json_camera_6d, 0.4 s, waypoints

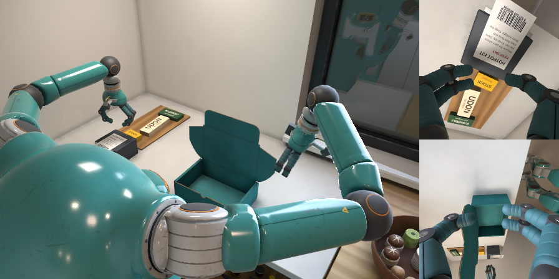R 216 78 983, -24 74 63, -54 44 -72, 37, tips 0 -28 129, 12 26 131, -12 26 130. L -353 -61 1345, -2 83 56, -98 -14 16, 43, tips 0 31 130, 12 -30 131, -12 -29 131. Base. Camera 847, 1 -83 -56
{"right": {"position": [0.216, 0.078, 0.983], "rotation": [0.808, 0.513, -0.291, -0.539, 0.442, -0.717], "gripper": 0.037, "thumb": [0.000, -0.028, 0.129], "index": [0.012, 0.026, 0.131], "middle": [-0.012, 0.026, 0.130]}, "left": {"position": [-0.353, -0.061, 1.345], "rotation": [-0.212, 0.542, -0.813, -0.977, -0.135, 0.165], "gripper": 0.043, "thumb": [0.000, 0.031, 0.130], "index": [0.012, -0.030, 0.131], "middle": [-0.012, -0.029, 0.131]}, "base": [0.000, 0.000, 0.000]}

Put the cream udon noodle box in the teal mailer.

{"right": {"position": [0.215, 0.078, 0.983], "rotation": [0.808, 0.513, -0.291, -0.539, 0.442, -0.717], "gripper": 0.037, "thumb": [0.000, -0.028, 0.129], "index": [0.012, 0.026, 0.131], "middle": [-0.012, 0.026, 0.130]}, "left": {"position": [-0.353, -0.060, 1.346], "rotation": [-0.212, 0.542, -0.813, -0.977, -0.135, 0.165], "gripper": 0.083, "thumb": [0.000, 0.055, 0.146], "index": [0.012, -0.055, 0.147], "middle": [-0.012, -0.056, 0.147]}, "base": [0.000, 0.000, 0.000]}
